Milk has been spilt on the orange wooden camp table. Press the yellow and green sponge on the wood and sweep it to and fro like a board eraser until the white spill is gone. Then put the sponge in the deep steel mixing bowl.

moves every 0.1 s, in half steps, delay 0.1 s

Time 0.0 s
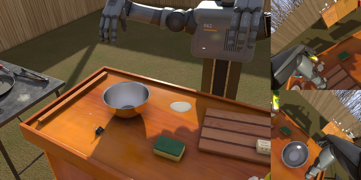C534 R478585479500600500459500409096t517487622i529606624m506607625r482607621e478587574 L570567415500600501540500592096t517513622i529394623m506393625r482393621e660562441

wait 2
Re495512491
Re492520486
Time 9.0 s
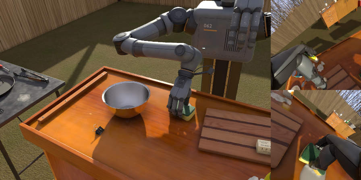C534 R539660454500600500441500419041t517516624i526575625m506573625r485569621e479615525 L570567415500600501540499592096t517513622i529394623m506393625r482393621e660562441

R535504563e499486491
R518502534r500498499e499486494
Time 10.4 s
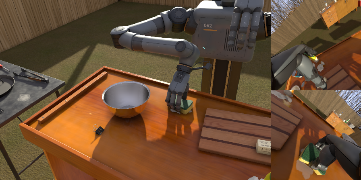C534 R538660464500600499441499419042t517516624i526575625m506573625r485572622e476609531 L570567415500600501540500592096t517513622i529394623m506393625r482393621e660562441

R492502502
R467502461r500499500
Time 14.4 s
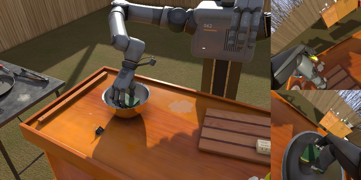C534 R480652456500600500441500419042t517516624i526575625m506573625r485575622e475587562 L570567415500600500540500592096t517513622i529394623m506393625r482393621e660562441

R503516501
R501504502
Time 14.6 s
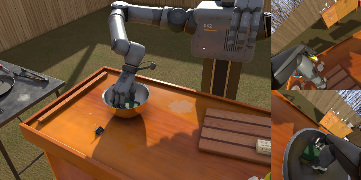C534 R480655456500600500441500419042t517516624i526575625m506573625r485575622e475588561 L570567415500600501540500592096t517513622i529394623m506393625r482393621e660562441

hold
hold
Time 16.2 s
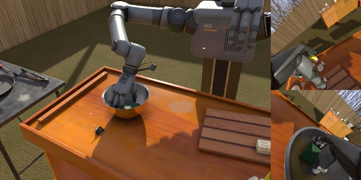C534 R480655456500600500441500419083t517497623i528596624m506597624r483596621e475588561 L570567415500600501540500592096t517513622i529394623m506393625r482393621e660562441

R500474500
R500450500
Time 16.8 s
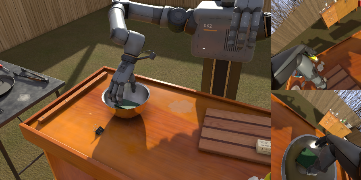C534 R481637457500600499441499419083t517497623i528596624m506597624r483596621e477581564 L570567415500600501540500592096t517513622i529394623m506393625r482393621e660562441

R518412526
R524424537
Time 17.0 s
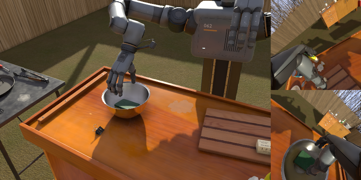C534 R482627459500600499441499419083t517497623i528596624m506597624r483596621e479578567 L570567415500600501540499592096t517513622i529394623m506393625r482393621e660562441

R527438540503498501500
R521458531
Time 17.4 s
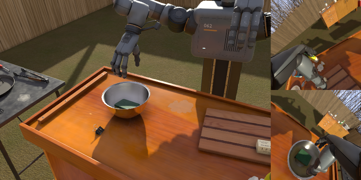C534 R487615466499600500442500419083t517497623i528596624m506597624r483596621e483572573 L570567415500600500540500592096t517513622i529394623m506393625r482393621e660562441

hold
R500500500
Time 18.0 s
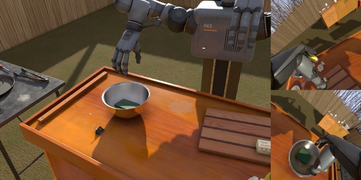C534 R488614467500600500442500419083t517497623i528596624m506597624r483596621e483572573 L570567415500600500540500592096t517513622i529394623m506393625r482393621e660562441

hold
hold
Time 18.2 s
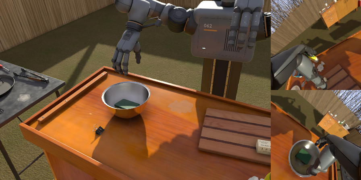C534 R488614467500600500442500419083t517497623i528596624m506597624r483596621e483572573 L570567415500600501540500592096t517513622i529394623m506393625r482393621e660562441

hold
hold
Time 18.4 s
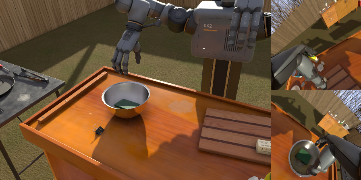C534 R488614467500600500442500419083t517497623i528596624m506597624r483596621e483572573 L570567415500600501540500592096t517513622i529394623m506393625r482393621e660562441

hold
hold
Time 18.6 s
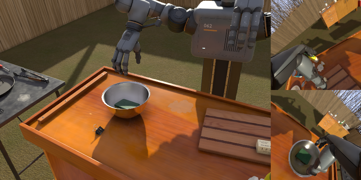C534 R488614467500600500442500419083t517497623i528596624m506597624r483596621e483572573 L570567415500600500540500592096t517513622i529394623m506393625r482393621e660562441

hold
hold
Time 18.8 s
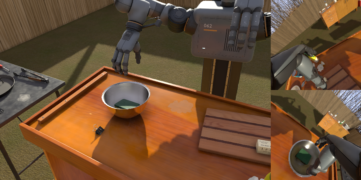C534 R488614467500600500442500419083t517497623i528596624m506597624r483596621e483572573 L570567415500600501540500592096t517513622i529394623m506393625r482393621e660562441

hold
hold
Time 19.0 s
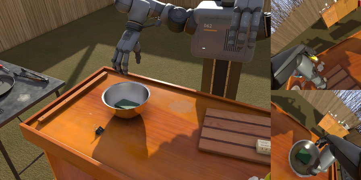C534 R488614467500600500442500419083t517497623i528596624m506597624r483596621e483572573 L570567415500600501540500592096t517513622i529394623m506393625r482393621e660562441

hold
hold
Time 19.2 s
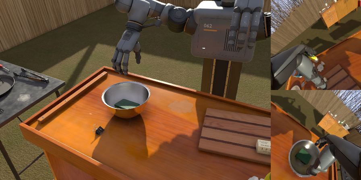C534 R488614467500600500442500419083t517497623i528596624m506597624r483596621e483572573 L570567415500600501540500592096t517513622i529394623m506393625r482393621e660562441

done
